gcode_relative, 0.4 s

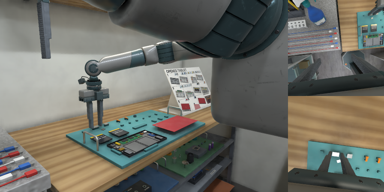R 708 -13 33, 0 0 -100, -4 -100 0, 36. L 439 366 350, 0 0 -100, 0 -100 0, 128. Base. Camera -35 497 345, 65 -74 -20, -75 -66 0

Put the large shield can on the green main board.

T1 G91 G1 X0.1 Y-0.1 Z0.7 A0.0 B0.0 C0.0 S28.3
